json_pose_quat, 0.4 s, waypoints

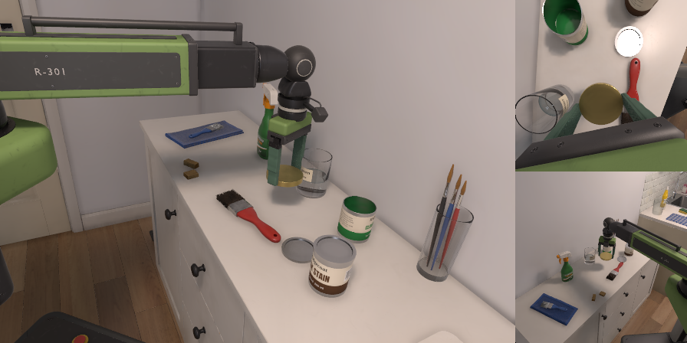R 409 -498 104, 0 0 -100, -94 34 0, 88. Camera -342 -645 515, 84 24 -48, 31 -95 6
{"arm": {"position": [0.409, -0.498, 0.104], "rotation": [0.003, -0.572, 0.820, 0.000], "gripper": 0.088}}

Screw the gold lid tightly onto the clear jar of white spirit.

{"arm": {"position": [0.410, -0.498, 0.121], "gripper": 0.077}}
